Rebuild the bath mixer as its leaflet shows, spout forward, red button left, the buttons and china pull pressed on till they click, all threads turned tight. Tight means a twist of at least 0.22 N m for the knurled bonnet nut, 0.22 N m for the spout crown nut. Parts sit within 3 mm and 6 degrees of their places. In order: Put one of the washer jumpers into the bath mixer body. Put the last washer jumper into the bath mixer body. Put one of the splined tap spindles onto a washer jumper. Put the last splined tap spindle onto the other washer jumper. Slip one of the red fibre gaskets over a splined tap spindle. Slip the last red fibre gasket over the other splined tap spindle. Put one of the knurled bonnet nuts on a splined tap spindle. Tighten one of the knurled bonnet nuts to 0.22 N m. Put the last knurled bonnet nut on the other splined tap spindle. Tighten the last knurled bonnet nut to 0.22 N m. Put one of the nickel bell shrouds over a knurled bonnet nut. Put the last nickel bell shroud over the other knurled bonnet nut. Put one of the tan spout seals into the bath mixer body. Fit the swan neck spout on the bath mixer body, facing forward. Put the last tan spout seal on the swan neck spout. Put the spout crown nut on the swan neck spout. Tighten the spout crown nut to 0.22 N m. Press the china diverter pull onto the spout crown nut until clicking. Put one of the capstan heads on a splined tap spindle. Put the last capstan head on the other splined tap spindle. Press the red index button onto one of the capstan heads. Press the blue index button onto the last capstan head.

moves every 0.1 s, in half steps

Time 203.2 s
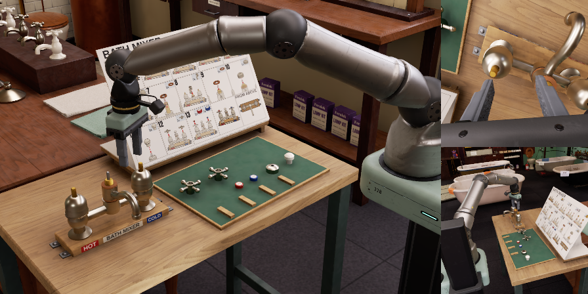C528 R444677561499600500460499408051e528596543

R593516556501494497500
R591520557502494499500
R589524553500494500500
R589526553499492498500
R588528556501492497500
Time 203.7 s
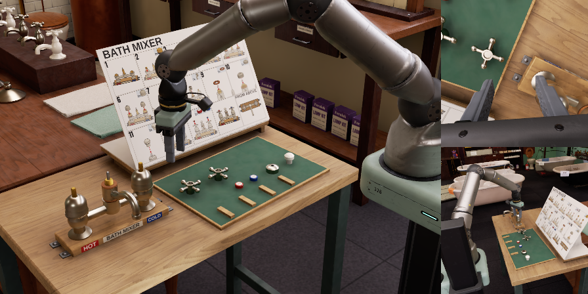C528 R469683576500600500467500406051e540578546

R587528554502494499500
R589528551500494500500
R589528553499494498500
R587528554501494497500
R587528554502494499500
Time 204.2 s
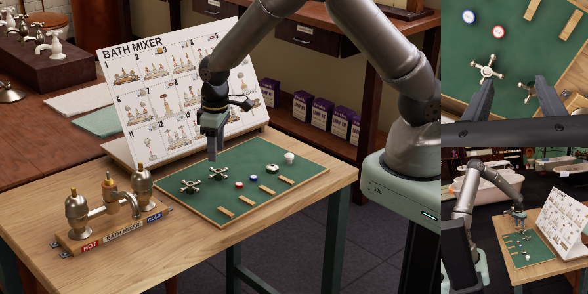C528 R494691591500600500473500404051e547570554

R589528553500494500500
R587528554500494500500e514488537
R587530554499494498500
R587528554499494498500
R587528554500494500500
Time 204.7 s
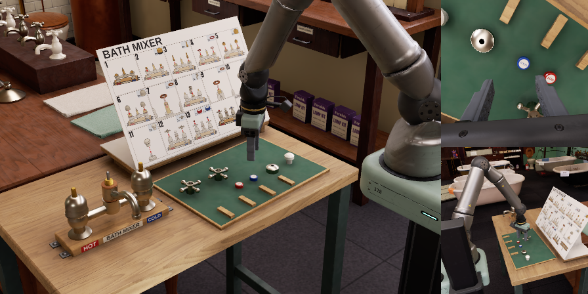C528 R519699606500600500478500402051e552566567

R577530545500494500500
R564530537
R540528525502498499500
R514524509
R501518502
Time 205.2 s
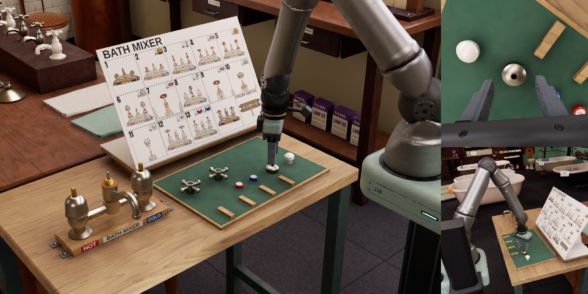C528 R531707613500600500481500402051e553567579

R500512500
R500506500
hold
hold
R500510500
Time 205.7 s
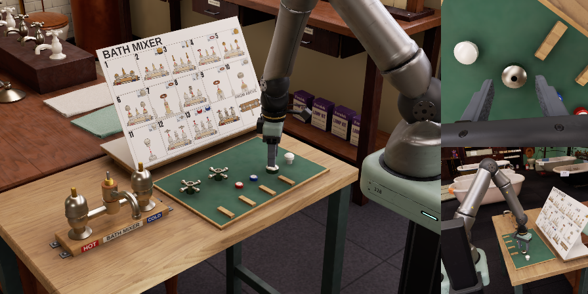C528 R531708613500600501481501402051e552568580

R498522501
R498526501
R501524502
R500520500
R500516500
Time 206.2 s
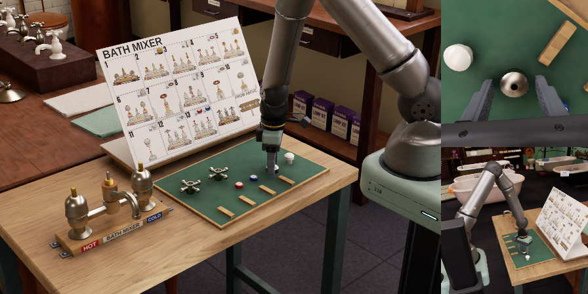C528 R530715613500600500481501402051e549572584

R500510500
hold
hold
R500500500498500501460
R500500500498500501460
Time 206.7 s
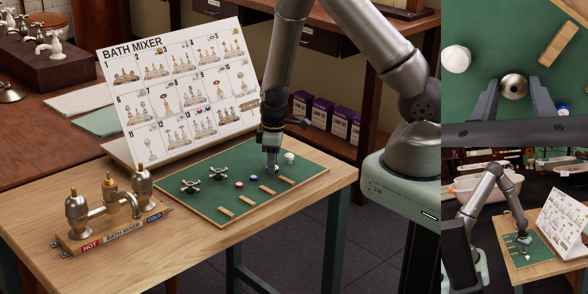C528 R530716613500600500481500402035e549573585

R500500500500500500463
hold
hold
hold
R497480497500496500500
R488460492500492500500
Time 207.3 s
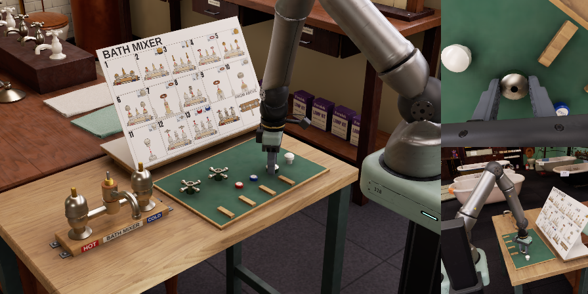C528 R530714613500600500482500402034e550572584

R463454476500478500500
R436454463500464500500
R420458454499454498500
R416462449500452500500
R415464447500452500500
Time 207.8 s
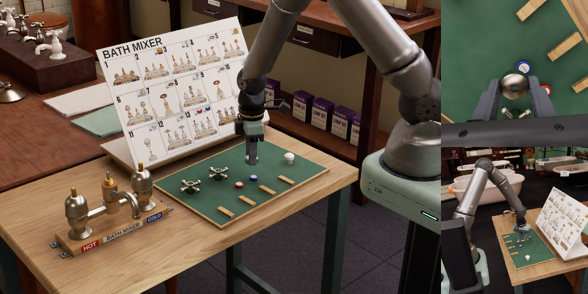C528 R513702603500600500517500401034e551568571

R416464449500452500500e491502461
R416466449500452500500
R416466449500450500500
R416466449501450502500
R416466449501452502500
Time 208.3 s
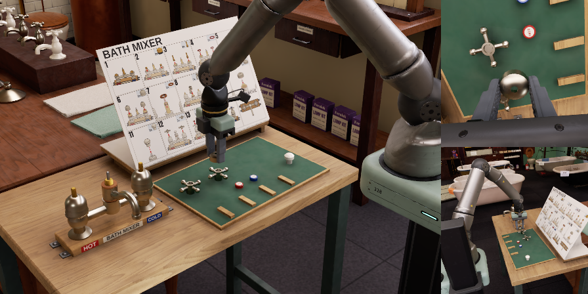C528 R489692588500600500560500420034e547569562

R416464449500452500500
R415464447498452501500
R416466449498452501500
R416466449500452500500
R416466449500452500500
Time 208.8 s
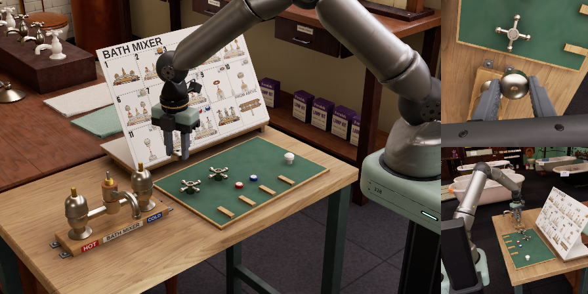C528 R465682574501600500590500457034e541576560

R416468449500450500500
R416472449499450503500
R413476448499450503500
R413476446500450500500
R413480448500452500500
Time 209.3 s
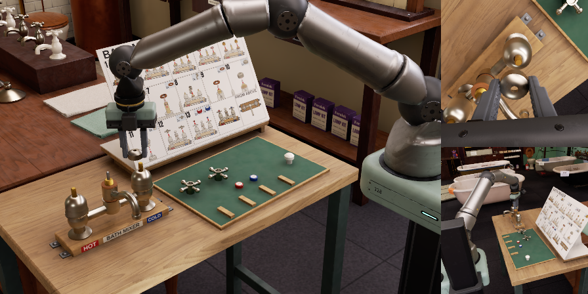C528 R441674560501600500600499504034e528592558

R427488455499460503500
R443494464499468503500
R463504478501480502500
R484516491500492500500
R496514500
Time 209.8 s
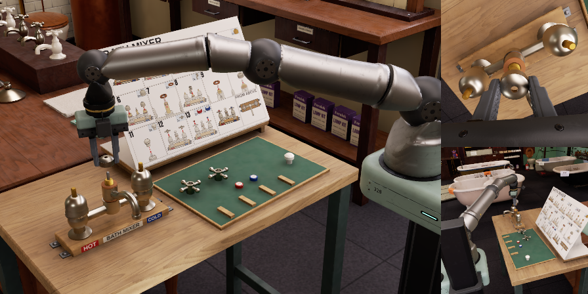C528 R428674552501600500596499530034e518615555

R500510500
R500508500
R500502500501500502500
hold
hold
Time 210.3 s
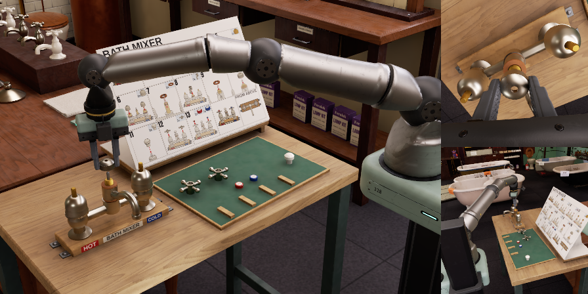C528 R428676552500600500596500530034e519614555

hold
R500502500
R502506499
R502510499
R502510499
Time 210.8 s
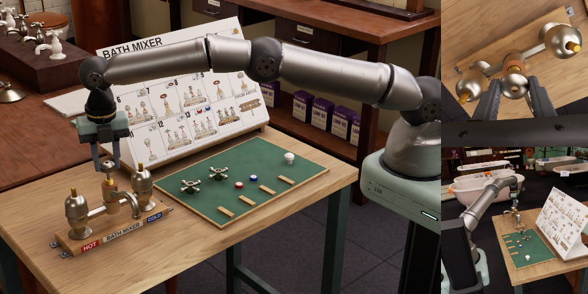C528 R429678552500600500596500529034e519614555

R499510498
R499510498
R500512500
R501510502
R500510500
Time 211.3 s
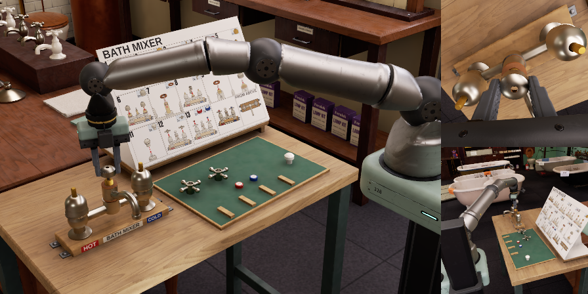C528 R429681552500600500596500529034e519614555

R500510500
R500512500
R500510500
R500510500
R500510500
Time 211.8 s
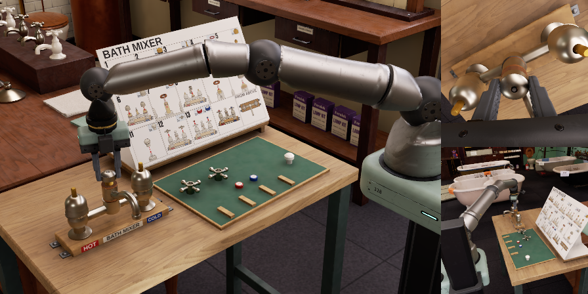C528 R429684551500600500596500529034e519615555

R500510500
R500510500
R500508500
hold
hold
R501502502500522500500
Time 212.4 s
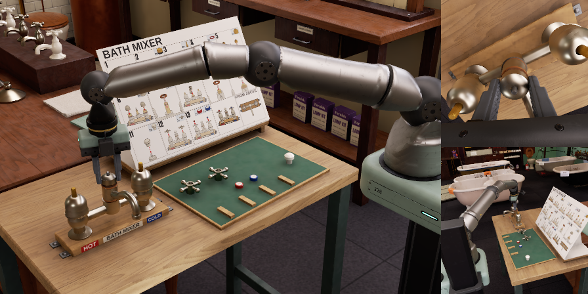C528 R429686551500600500596500529034e518616555

R500502500500550500500
R500502500500578500500
R500502500500598500500
R500500500500606500500
R501500502500608500500
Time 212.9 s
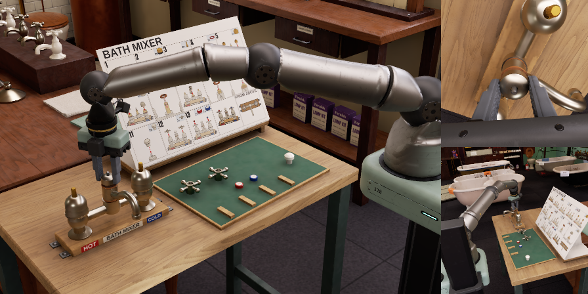C528 R428686551500600500589500455034e518617554

R501500502500608500500
R502500499500608500500
R502500499500610500500
R502500499500610500500
R502500499500608500500
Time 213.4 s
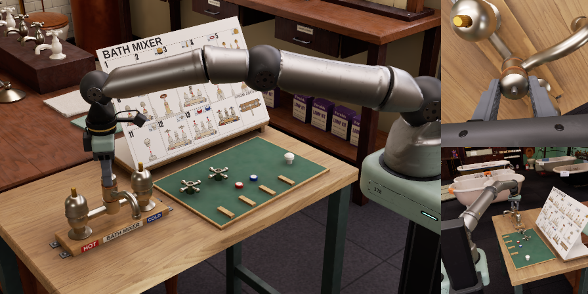C528 R428686552500600500505500400034e518617552

R502500499500608500500
R502500499500608500500
R502500499500608500500
R501500497500608500500
R501498497500608500500
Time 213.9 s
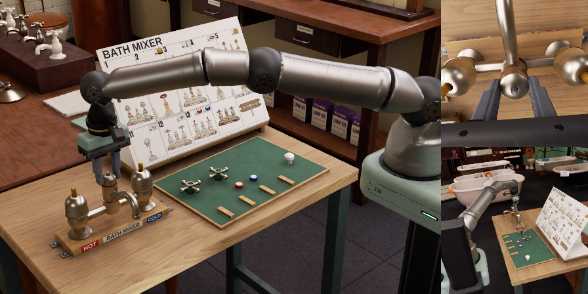C528 R428686552500600500416500446034e518618550

R501498497500608500500
R501498497500608500500
R501498497500608500500
R499498498500608500500
R499498498500608500500
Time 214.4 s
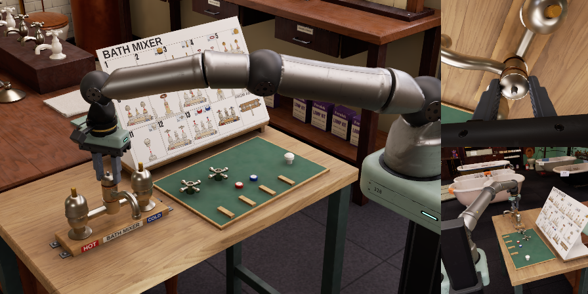C528 R429686552500600500411500546034e518619548

R499498498501604502500
R499498498501586502500
R499498498500562500500
R499498498501532502500
R497498499501510502500
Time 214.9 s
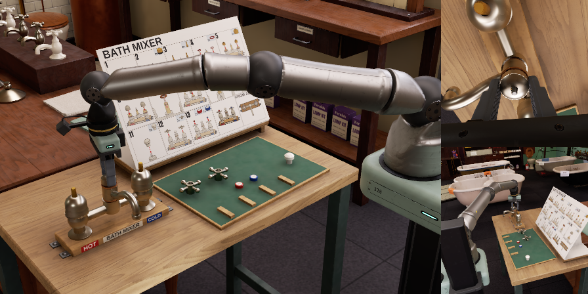C528 R429686552500600500461500592034e519618546

hold
hold
R500500500500500500500
hold
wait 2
R499498498500474500510
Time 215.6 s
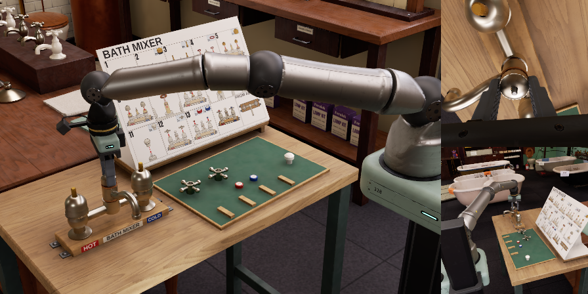C528 R429686552500600500459500591034e518618546

R497498499500446500508
R497498499500420500500
R500500500500400500500
R500500500500390500500
R500500500500388500500
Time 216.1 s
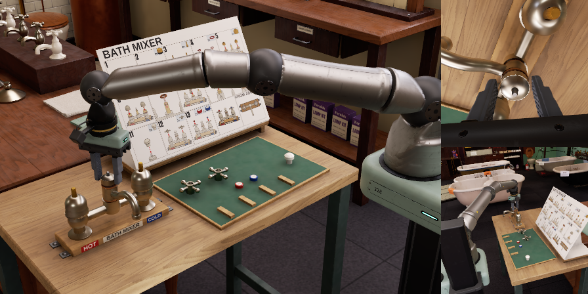C528 R428686551500600500404500527042e518618548

R499500503500390500500
R501500502500390500500
R499500498499388498500
R499500498499390498500
R500500500500390500500
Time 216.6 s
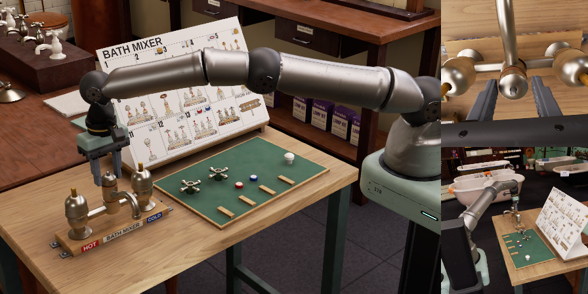C528 R428686552500600500430500428042e518618550

R502500499500390500500
R502500499500390500500
R500500500500390500500
R500498500500388500500
R500500500500388500500
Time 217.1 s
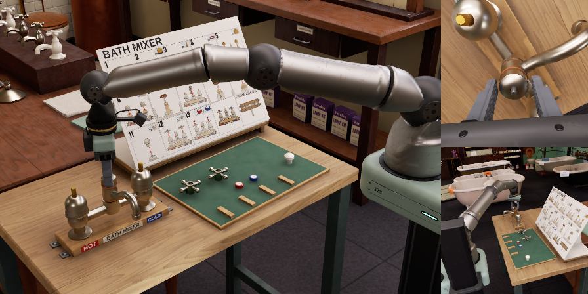C528 R428685551500600500530500405042e518617553

R500502500500388500500
R500500500500390500500
R501500502500390500500
R502500499500390500500
R502500499500390500500
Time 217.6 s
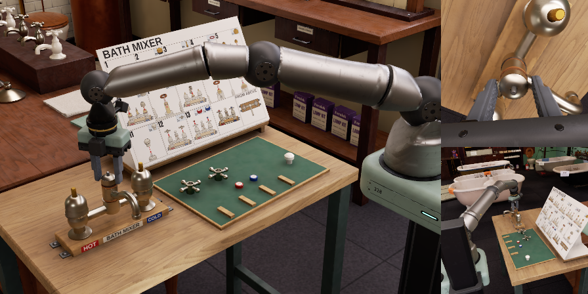C528 R429685551500600500598500481042e518616555

R500500500500390500500
R499500503500390500500
R500500500500388500500
R500500500500388500500
R500500500500394500500
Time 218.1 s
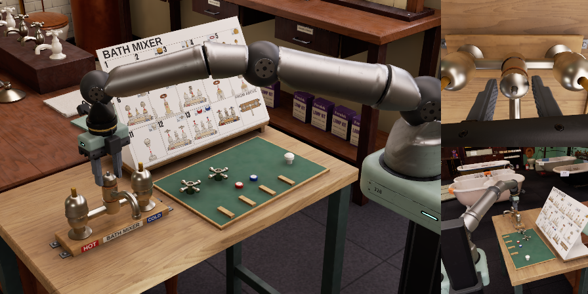C528 R429685552500600500564500577042e518617557

R500500500500414500500
R500500500501442502489
R500500500501490502500
R500500500500538500500
R500500500500578500496
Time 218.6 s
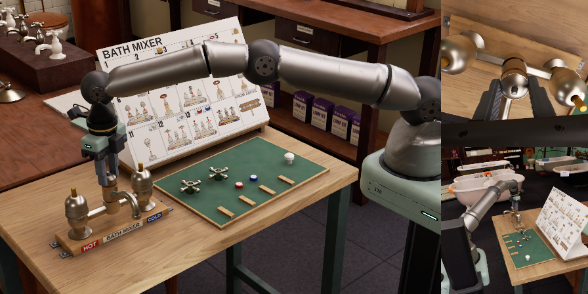C528 R429686552500600500554500584033e518616558

R500500500500602500500
R500500500500610500500
R500500500500610500500
R500500500500610500500
R500500500500612500500
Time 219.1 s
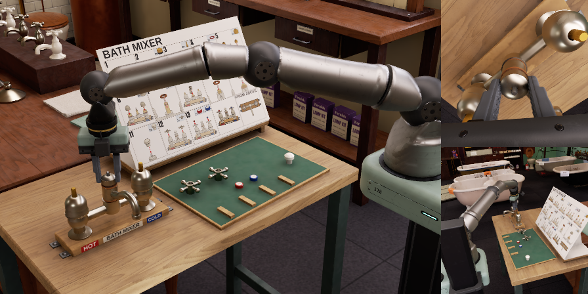C528 R428686551500600500600500495033e518616556

R500500500500612500500
R500500500500610500500
R500500500500610500500
R500500500500612500500
R500500500500610500500
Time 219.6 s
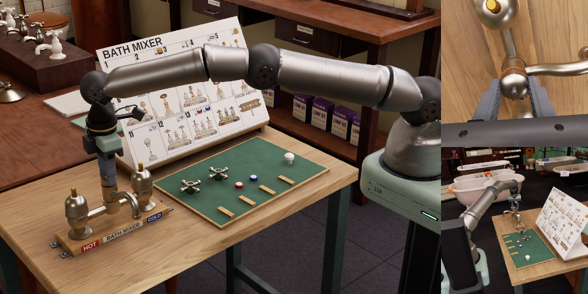C528 R428686552500600500543500410033e518617554

R500500500500610500500
R500500500500612500500
R500500500500612500500
R500500500500612500500
R500500500500610500500
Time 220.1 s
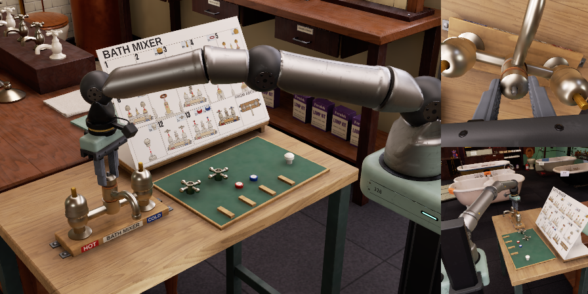C528 R428686552500600500441500419033e518617551

R500500500500610500500
R499500498500612500500
R499500498500612500500
R499500498500610500500
R499500498500610500500
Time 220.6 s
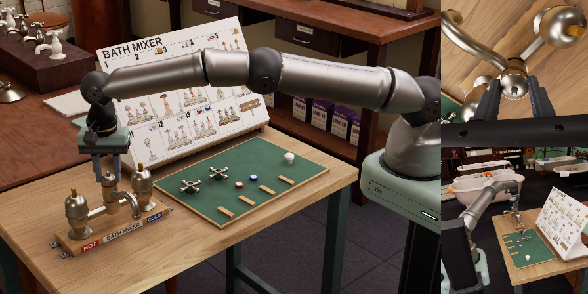C528 R428686552500600500401500513033e518618549

R499500498500612500500
R499500498500612500500
R499500498500606500500
R499500498500586500500
R499500498500562500500
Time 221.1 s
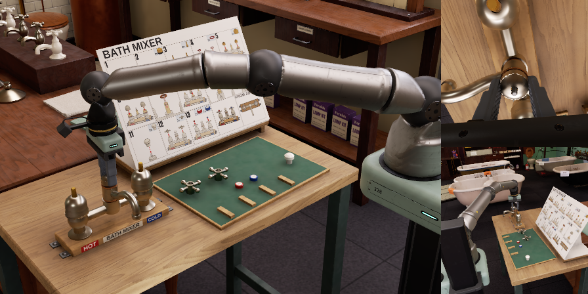C528 R429686552500600500452500588033e518618547

R500500500500534500500
hold
hold
R499500498500476500510
R499500498500448500509
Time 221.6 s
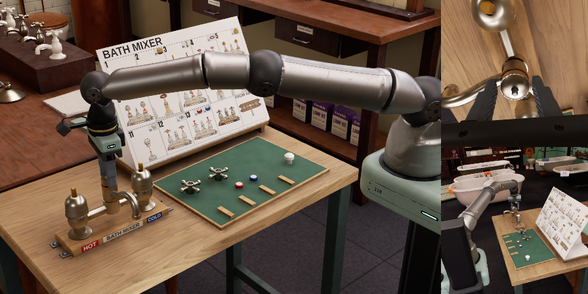C528 R429686551500600500449500586042e518618547

R500500500500420500500
R499500503500400500500
R501500502500392500500
R500500500500390500500e500498500
R499500498500388500500
